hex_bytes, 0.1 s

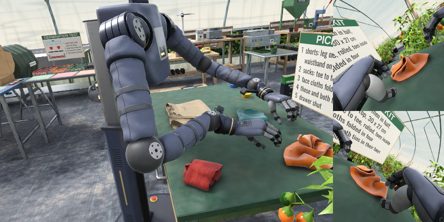R 323 426 668, 62 79 -6, 74 -61 -29, 33, tips 15 23 124, 21 71 125, 4 71 125, -13 72 122, -28 74 109. L 456 425 829, 15 82 -56, -40 56 72, 34, tips 15 -22 124, 21 -71 125, 4 -72 126, -13 -71 121, -27 -74 109. Base. Camera 1317, -3 38 92, 100 9 0

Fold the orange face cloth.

80B7FC807800800800A638008008008008008008008008008008008008008008007FE7F880D800800800A49800800800800800800800800800800800800800800800800800800
